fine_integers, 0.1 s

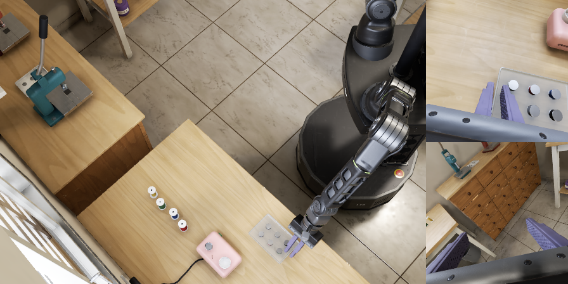R 462 -356 260, 81 26 -53, 13 -96 -26, 110. L 414 662 30, 39 39 -83, 71 -70 0, 15. Camera 579 1069 1871, 6 -42 -91, -100 -1 -6
46152,-35635,25999,-25133,50,-13294,11000,41383,66171,3007,-25959,-10809,-7806,1514

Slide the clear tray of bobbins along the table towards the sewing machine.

46158,-35672,25983,-25121,53,-13300,11000,40763,65656,5995,-25959,-10809,-7781,5514
